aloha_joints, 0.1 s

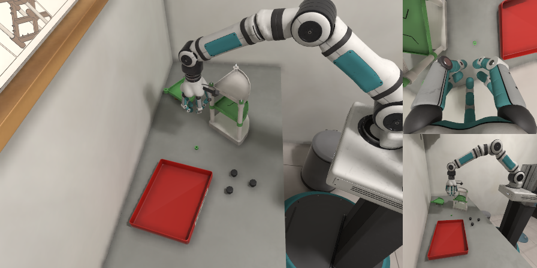R joints -5 46 76 0 58 -25, 706 63 253, 0 0 -100, 86 50 0, 30, tips 0 -23 147, 22 -7 147, 14 19 147, -14 19 147, -22 -7 146. Torso joints 706. Base. Camera 233 787 1110, 34 -54 -77, -88 -48 -5
[-0.095, 0.811, 1.320, 0.000, 1.005, -0.430, 0.19, 0.000, -0.023, 0.147, 0.022, -0.007, 0.147, 0.014, 0.019, 0.147, -0.014, 0.019, 0.147, -0.022, -0.007, 0.146, 0.706, 0.000, 0.000, 0.000]

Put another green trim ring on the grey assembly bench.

[-0.037, 0.749, 1.306, -0.001, 1.086, -0.488, 0.19, 0.000, -0.024, 0.147, 0.022, -0.007, 0.147, 0.014, 0.019, 0.147, -0.014, 0.019, 0.147, -0.022, -0.007, 0.146, 0.706, 0.000, 0.000, 0.000]
